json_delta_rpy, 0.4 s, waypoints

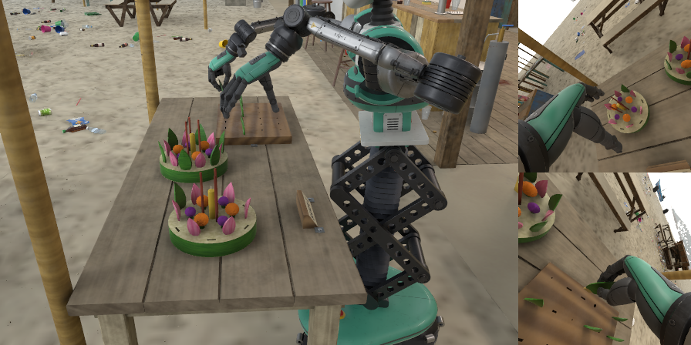R 566 -178 163, -3 -27 -96, 97 22 -9, 3, tips 15 39 124, 24 57 126, 7 57 126, -9 41 59, -21 41 54. L 349 400 281, -1 0 -100, -94 -34 0, 96, tips 15 12 123, 21 -106 124, 4 -106 125, -13 -107 122, -28 -104 102. Base. Camera 167 1363 612, 15 -88 -45, -99 -17 0

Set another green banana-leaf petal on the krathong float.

{"right": {"position": {"x": 24.6, "y": 24.5, "z": 85.7}, "rotation": {"roll": -0.2, "pitch": -0.1, "yaw": -1.3}, "grip": 0.00, "thumb": {"thumb_x": -0.2, "thumb_y": 6.3, "thumb_z": -2.1}, "index": {"index_x": -0.7, "index_y": -3.6, "index_z": -1.1}, "middle": {"middle_x": -0.2, "middle_y": -3.1, "middle_z": -1.2}, "ring": {"ring_x": 0.0, "ring_y": 0.1, "ring_z": -0.1}, "little": {"little_x": 0.3, "little_y": 0.0, "little_z": -0.1}}, "left": {"position": {"x": 0.0, "y": 0.2, "z": -0.2}}, "base": {"forward": 0.0, "left": -0.2, "turn_left": 0.0}}
